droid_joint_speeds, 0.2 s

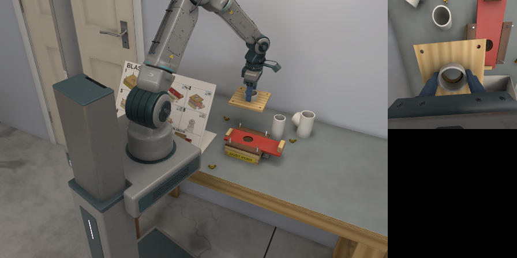R joints -14 37 -27 104 23 45 48, 566 -51 186, 1 0 -100, -95 -31 -1, 57. Torso joints 597. Base. Camera -551 -699 944, 61 52 -59, 66 -75 2

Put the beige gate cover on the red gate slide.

[0.31, -0.12, 0.05, 0.52, 0.08, -0.40, -0.41, 0.58, 0.001, 0.000, 0.000, 0.00]
